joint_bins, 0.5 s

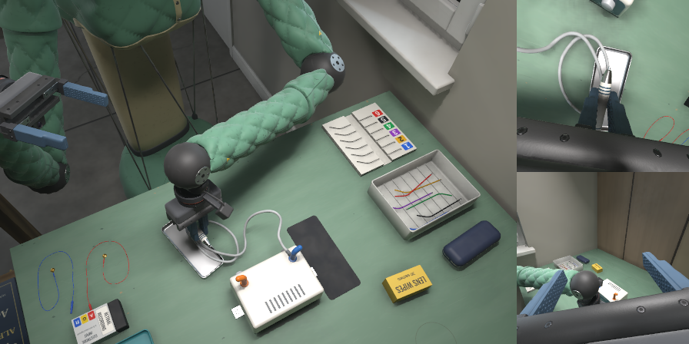R joints 14 21 30 145 -107 80 -24, 565 -345 429, 80 59 -7, 59 -77 25, 110. L joints 57 5 -71 96 49 -98 82, 680 -245 77, 16 -11 -98, 4 -99 12, 14. Torso joints 703. Camera 1066 -396 927, -42 35 -84, 62 78 1

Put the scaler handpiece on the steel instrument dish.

128 128 128 128 128 128 128 255 133 118 124 114 134 137 95 0 128
